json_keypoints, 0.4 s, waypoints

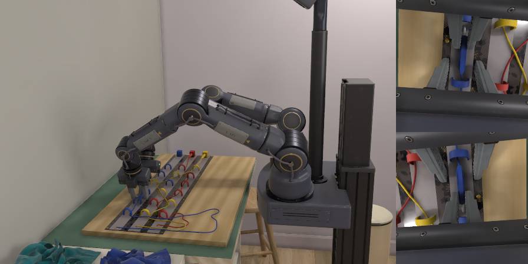R 609 73 842, 1 37 -93, 100 -2 0, 10. L 610 116 844, -1 -38 -93, -100 2 0, 41. Base. Camera 65 1595 1478, 20 -95 -25, -98 -20 -3
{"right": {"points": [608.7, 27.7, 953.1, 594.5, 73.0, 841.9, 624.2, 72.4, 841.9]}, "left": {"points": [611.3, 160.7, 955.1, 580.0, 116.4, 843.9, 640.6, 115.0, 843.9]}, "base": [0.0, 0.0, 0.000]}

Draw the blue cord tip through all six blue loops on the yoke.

{"right": {"points": [608.6, 27.7, 952.9, 599.1, 72.9, 841.7, 619.7, 72.6, 841.7]}, "left": {"points": [611.0, 160.3, 953.2, 600.0, 115.4, 841.9, 620.7, 114.9, 842.0]}}
